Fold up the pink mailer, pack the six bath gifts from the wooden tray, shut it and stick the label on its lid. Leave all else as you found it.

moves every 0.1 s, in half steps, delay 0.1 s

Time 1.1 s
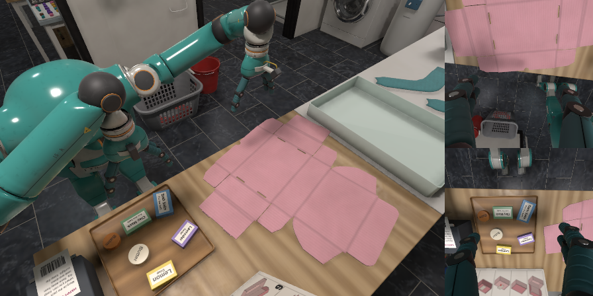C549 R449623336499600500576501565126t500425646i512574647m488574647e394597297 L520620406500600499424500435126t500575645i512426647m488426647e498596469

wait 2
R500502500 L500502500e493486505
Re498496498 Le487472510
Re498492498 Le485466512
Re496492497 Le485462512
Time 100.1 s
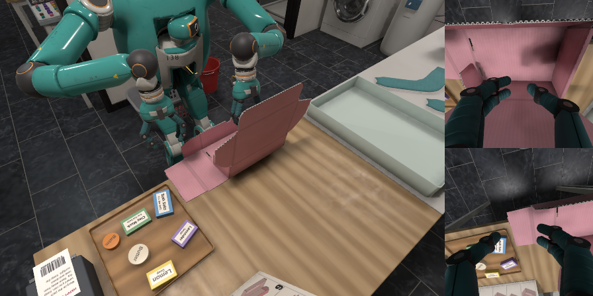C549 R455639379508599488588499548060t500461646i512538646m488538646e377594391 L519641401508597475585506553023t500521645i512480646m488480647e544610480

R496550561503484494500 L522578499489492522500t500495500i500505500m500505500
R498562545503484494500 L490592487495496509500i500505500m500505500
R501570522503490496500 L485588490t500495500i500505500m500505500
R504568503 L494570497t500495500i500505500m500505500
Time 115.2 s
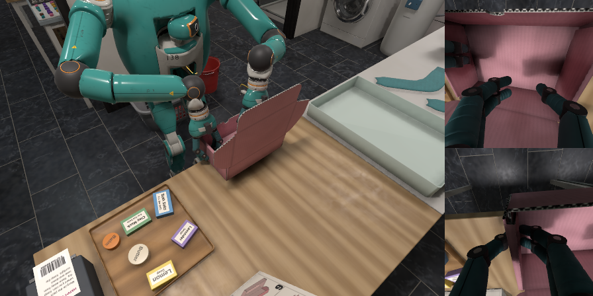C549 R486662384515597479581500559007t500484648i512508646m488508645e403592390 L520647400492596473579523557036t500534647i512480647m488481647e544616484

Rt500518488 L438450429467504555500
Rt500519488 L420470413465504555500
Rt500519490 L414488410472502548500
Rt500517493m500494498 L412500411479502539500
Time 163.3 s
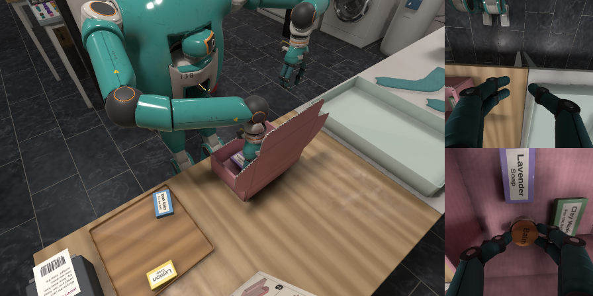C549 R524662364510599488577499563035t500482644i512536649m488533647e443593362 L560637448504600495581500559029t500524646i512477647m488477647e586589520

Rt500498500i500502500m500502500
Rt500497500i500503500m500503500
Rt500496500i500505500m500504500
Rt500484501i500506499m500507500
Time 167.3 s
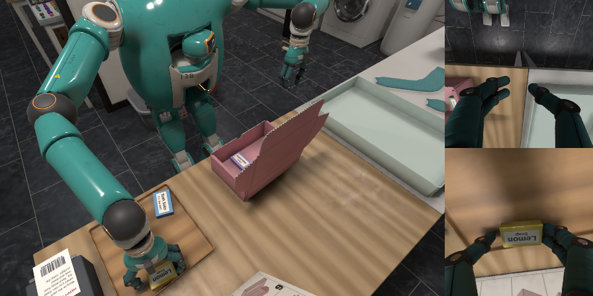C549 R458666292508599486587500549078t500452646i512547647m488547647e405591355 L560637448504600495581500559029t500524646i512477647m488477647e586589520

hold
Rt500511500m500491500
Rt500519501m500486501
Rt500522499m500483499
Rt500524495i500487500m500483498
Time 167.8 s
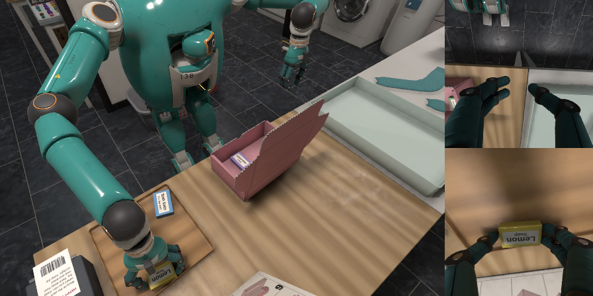C549 R458666292508599487587500549067t500460646i512547647m488541647e405591355 L560637448504600495581500559029t500524646i512477647m488477647e586589520

Rt500527492i500484500
Ri500485500m500481498
Rt500523493i500490500m500478497
Rt500522494m500477497
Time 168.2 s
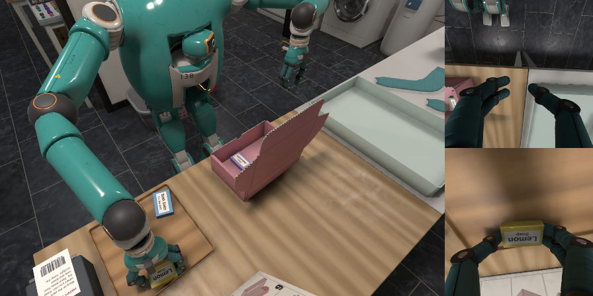C549 R458666292508599487587500549060t500467646i512545647m488544647e405591355 L561637448504600495581500559029t500524646i512477647m488477647e586589520

Ri500490500
Rt500521494
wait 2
R500482500
R500458500e492472497
R502438504e488460498
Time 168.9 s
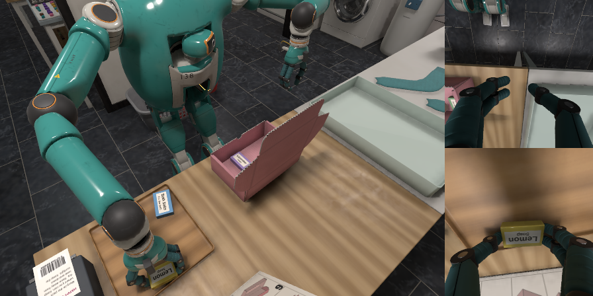C549 R458666292508599487587500549060t500467646i512545647m488544647e404591355 L560637448504600495581500559029t500524646i512477647m488477647e586589520

R508432517
R527438553500498500500
R546450593500496500500
R555458612500494502500
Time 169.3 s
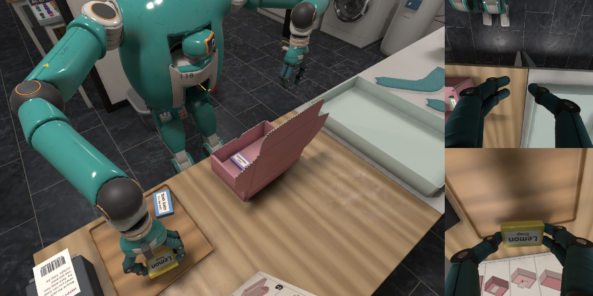C549 R461651297508599486587500549060t500467646i512545647m488544647e400582354 L560637448504600495581500559029t500524646i512477647m488477647e586589520

R555464614502494500500
R555470614502494500500e506480499
R557474614e520482495
R561480611502496500500e531492494
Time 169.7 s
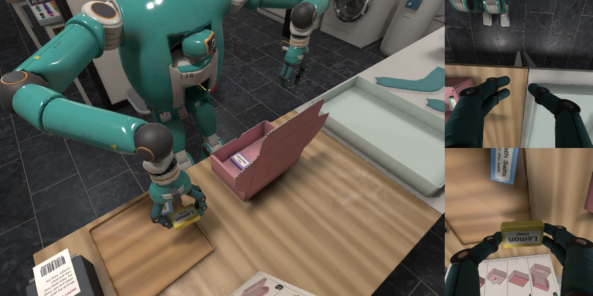C549 R473643322508599486585500553060t500467646i512545647m488544647e397577355 L560637448504600495581500559029t500524646i512477647m488477647e586589520

R562490609502494500500e546502494
R568490606502494500500
R572500606502494502500
R578506607502494500500
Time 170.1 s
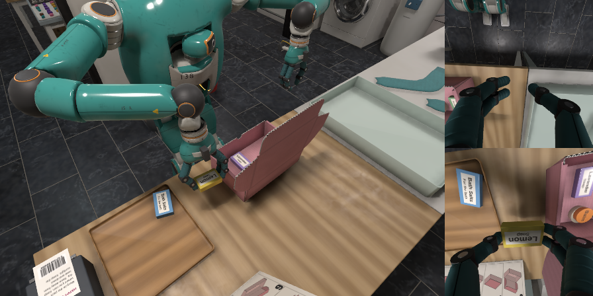C549 R488639346509599486583500556060t500467646i512545647m488544647e407577354 L561637448505600494581500559029t500524646i512477647m488477647e586589520

R584506606502494500500
R582508602502494500500
R581510598502494500500e602508523
R574514591500494500500
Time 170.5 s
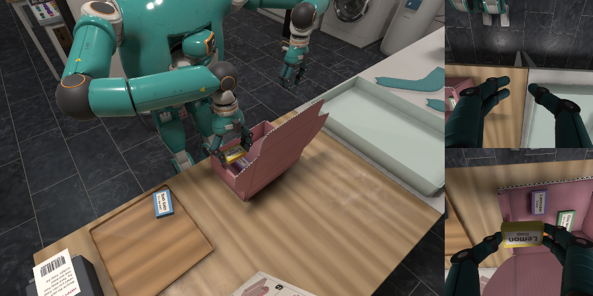C549 R506641370509599488580500560060t500467646i512545647m488544647e428581355 L561637448505600495581500559029t500524646i512477647m488477647e586589520

R567522584500494498500
R558554571
R546582557502498500500
R524588533
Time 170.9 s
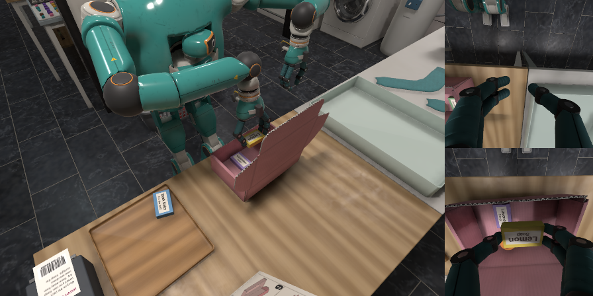C549 R521648388510599488578500563060t500467646i512545647m488544647e447585362 L561637448505600495581500559029t500524646i512477647m488477647e586589520

R507574509
R500554500
R498534498
R500516500
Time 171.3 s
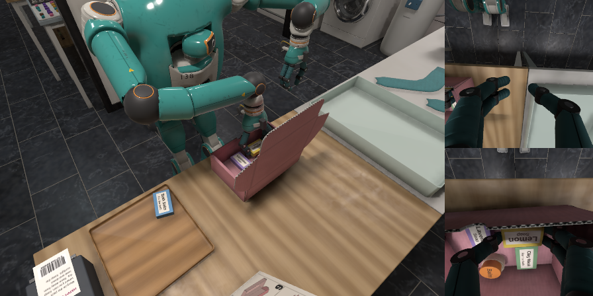C549 R524664393509599488578500563060t500467646i512545647m488544647e452595366 L560637448504600495581500559029t500524646i512477647m488477647e586589520

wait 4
Rt500516496i500492500m500482498
Rt500505499i500497500m500494500
Rt500499500i500501500m500501500
Rt500498500i500502500m500502500
Rt500497500i500504500m500503500
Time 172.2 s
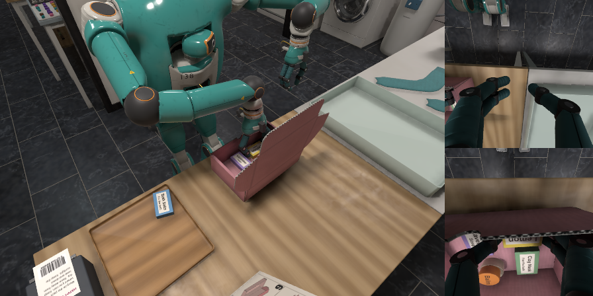C549 R524666393510599488577500563063t500466646i512546647m488545647e451596367 L560637448504600495581500559029t500524646i512477647m488477647e586589520

Rt500496500i500505500m500504500
Rt500487500i500507500m500506500
Rt500489500i500504500m500504500
Ri500500499m500500499
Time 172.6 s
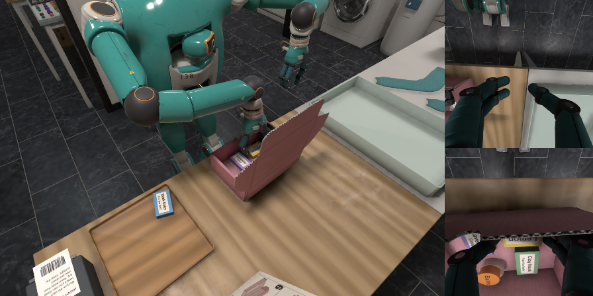C549 R524666393510599488577500563072t500461646i512551647m488549647e451596367 L561637448504600495581500559029t500524646i512477647m488477647e586589520

Ri500496499m500496499
R500502500i500495500
Ri500496500
R500498500
R500482498
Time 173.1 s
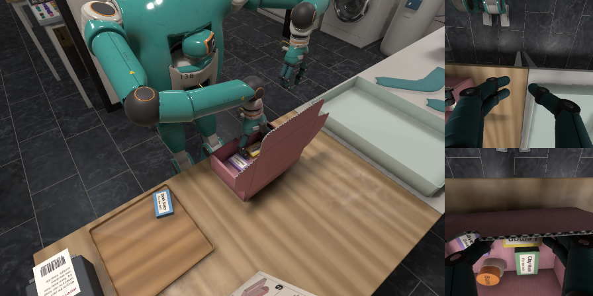C549 R524666393510599488577500563078t500453646i512548647m488547646e451596367 L561637448504600495581500559029t500524646i512477647m488477647e586589520

R500462498
R498440500e499460492
R491426495
R469418476498502500500
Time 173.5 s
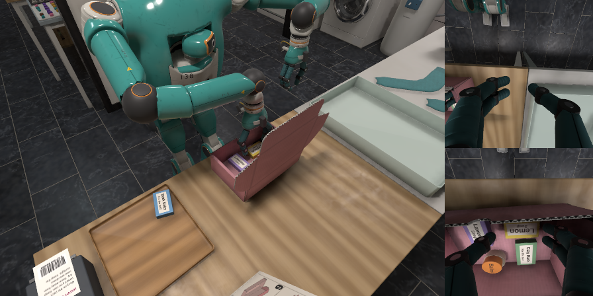C549 R524658392510599488578500563078t500452646i512547647m488547646e451591365 L561637448504600495581500559029t500524646i512477647m488477647e586589520

R440422457500506500500
R420444446500510500500
R411470439500514502500
R402486432500516502500
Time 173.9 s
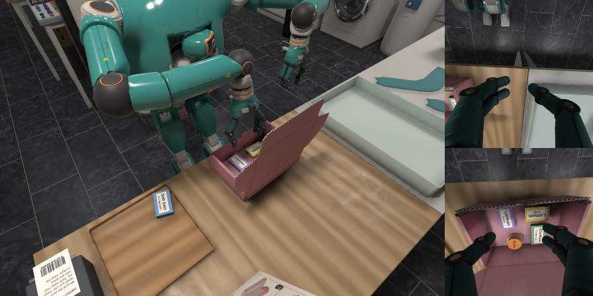C549 R513642384510599487580499560078t500452646i512547647m488547646e439582359 L560637448504600494581500559029t500524646i512477647m488477647e586589520

R398490428500516502500e386478476
R398494426500514502500
R400498428500514500500
R400502430500516500500
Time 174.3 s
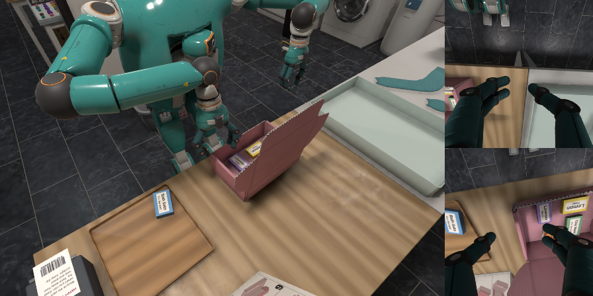C549 R490640368508599487587500550078t500452646i512547647m488547646e414578353 L560637448504600494581500559029t500524646i512477647m488477647e586589520

R400506430500516502500
R404512432500516502500
R407516433500514500500
R416520440498512500500e425480528
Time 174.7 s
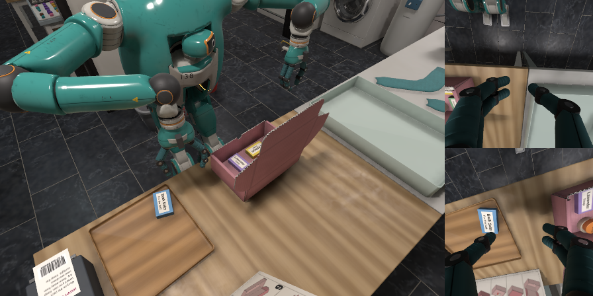C549 R468641353506599486592500539078t500452646i512547647m488547646e389575356 L560637448504600494581500559029t500524646i512477647m488477647e586589520

R427524447498510500500e443482526
R447526461500506500500
R462528473500504502500
R480516484
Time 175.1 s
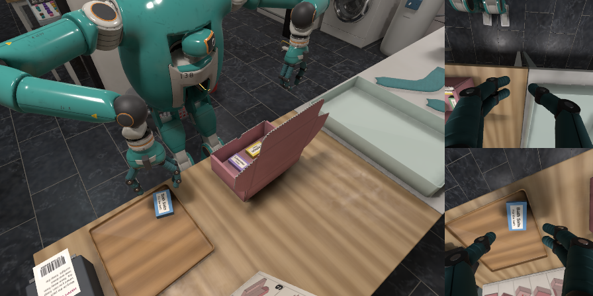C549 R453645342506599485595499533077t500452646i512547647m488547646e376572362 L560637448504600495581500559029t500524646i512477647m488477647e586589520

hold
hold
hold
hold
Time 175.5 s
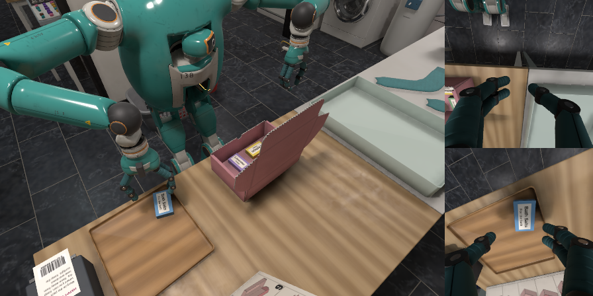C549 R449648339505599485595500531077t500452646i512547647m488547646e374572363 L560637448504600495581500559029t500524646i512477647m488477647e586589520

R513524504t500502500i500496500m500495500
R521548507t500503500i500495500
R517560504i500495500m500495500
R508558501t500503500m500497500
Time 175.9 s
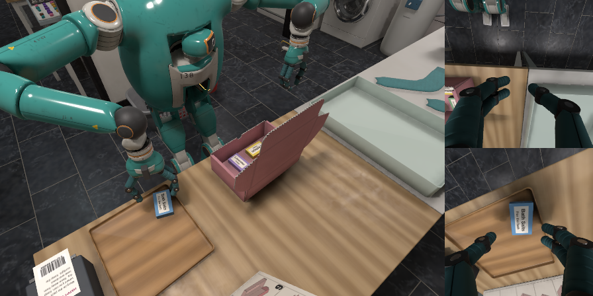C549 R451654340505599485595500532073t500454646i512544647m488544646e377575361 L560637448504600495581500559029t500524646i512477647m488477647e586589520

R502542502500500498500i500498500
R498524500t500502500i500498500m500498500
R492512497t500508499i500493499m500493499
R485504494t500503500i500498500m500498500
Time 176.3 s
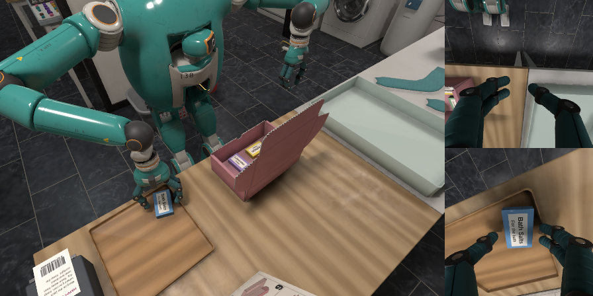C549 R452663340505599485595500531068t500456646i512541647m488541646e379580360 L560637448504600495581500559029t500524646i512477647m488477647e586589520

R477500491t500501500i500501500m500501500
R475500491t500497500
R479500495t500498500
R485500496
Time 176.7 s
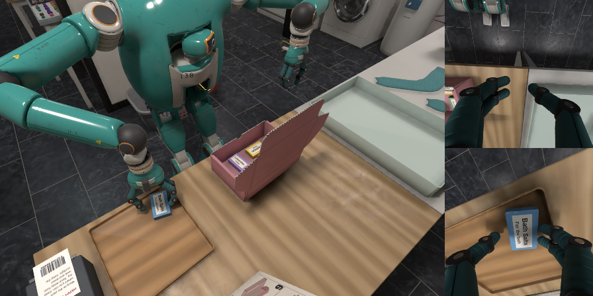C549 R448664339505599485595500531064t500459645i512540647m488540646e375579362 L560637448504600495581500559029t500524646i512477647m488477647e586589520

R498504500
R510508503
R510512503
R504512501
